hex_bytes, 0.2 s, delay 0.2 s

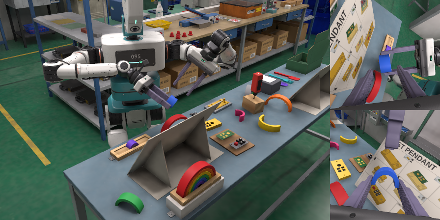R 18 637 1156, 79 53 -30, -23 -21 -95, 64. L 75 559 1160, -57 82 -5, -79 -53 31, 62. Base. Camera 865, 0 50 87, 100 0 0

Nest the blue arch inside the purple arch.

8008008008008008008858038078E68218117F1831800800800
